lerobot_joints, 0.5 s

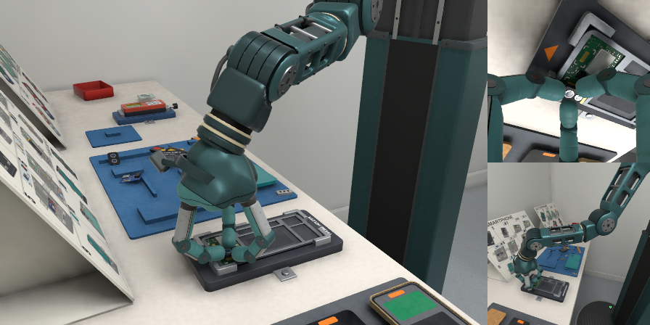R joints -17 17 69 -19 -57 -143, 503 109 24, -9 4 -99, -97 22 10, 14, tips 0 -13 135, 14 8 137, -14 8 137. Torso joints 814. Base. Camera 807 496 369, -59 -70 -40, -76 65 0
{"j1.pos": -17.2, "j2.pos": 17.3, "j3.pos": 69.0, "j4.pos": -18.9, "j5.pos": -56.9, "j6.pos": -143.5, "grip.pos": 9, "thumb_x.pos": 0.0, "thumb_y.pos": -12.7, "thumb_z.pos": 135.0, "index_x.pos": 14.5, "index_y.pos": 8.4, "index_z.pos": 136.7, "middle_x.pos": -13.9, "middle_y.pos": 8.0, "middle_z.pos": 136.8, "t1.pos": 813.5, "forward.pos": 0.0, "left.pos": 0.0, "turn_left.pos": 0.0}

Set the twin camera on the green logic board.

{"j1.pos": -17.0, "j2.pos": 17.2, "j3.pos": 68.3, "j4.pos": -19.0, "j5.pos": -56.1, "j6.pos": -143.2, "grip.pos": 0, "thumb_x.pos": 0.0, "thumb_y.pos": -13.7, "thumb_z.pos": 135.0, "index_x.pos": 9.5, "index_y.pos": 5.4, "index_z.pos": 133.2, "middle_x.pos": -8.9, "middle_y.pos": 5.0, "middle_z.pos": 133.3, "t1.pos": 813.5, "forward.pos": -0.1, "left.pos": 0.0, "turn_left.pos": 0.0}
